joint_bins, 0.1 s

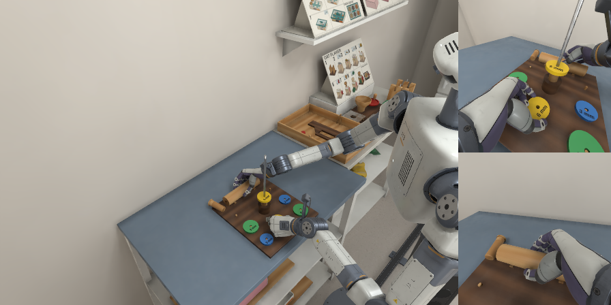R joints 19 34 -36 89 1 -41 98, 638 -225 41, 45 47 -76, 78 -62 7, 40, tips 15 17 125, 21 72 126, 4 72 127, -13 69 122, -28 70 109. L joints 17 18 -59 99 -4 -44 91, 468 -86 25, 8 -67 -74, -99 -11 0, 35, tips 17 -11 124, 16 -79 126, 6 -44 74, -9 -40 66, -21 -39 60. Torso joints 857. Base. Camera 480 733 1009, 16 -77 -61, -99 -16 -5

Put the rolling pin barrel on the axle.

128 128 128 128 128 128 128 66 129 138 127 128 124 128 128 126 128 128 128 128 128 128 128 128 128 128 128 128 128 128 52 128 127 127 128 129 127 128 128 128 128 128 128 128 128 128 128 128 128 128
